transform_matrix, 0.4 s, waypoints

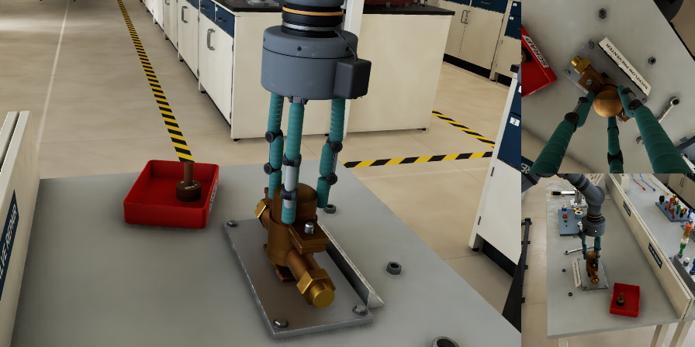R 620 125 105, 0 0 -100, -100 4 0, 53. Camera 837 646 396, -28 -86 -42, -96 29 6
matrix: -0.042 -0.999 -0.002 0.620 -0.999 0.043 -0.002 0.125 0.002 0.001 -1.000 0.105; gripper: 0.053

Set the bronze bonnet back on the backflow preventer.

matrix: -0.043 -0.999 -0.002 0.620 -0.999 0.043 -0.002 0.125 0.002 0.001 -1.000 0.105; gripper: 0.066
